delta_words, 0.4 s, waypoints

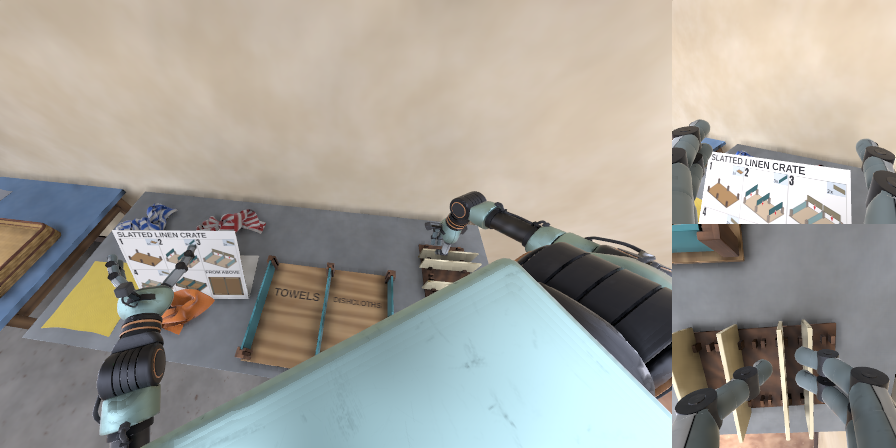R 374 725 407, 0 100 0, 12 0 99, 20, tips 0 -19 146, 12 18 146, -12 18 146. L -421 468 237, -32 5 95, 94 17 31, 126, tips 0 75 145, 12 -74 147, -12 -74 147. Base. Head -25 55. Camera 903, 0 82 57, 100 0 0

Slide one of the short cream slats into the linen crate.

R right 96 down 72 away 30 ccw 1 open 1t500500500i500500500m500501500 L right 0 tipaway 0 B500500500 E501500
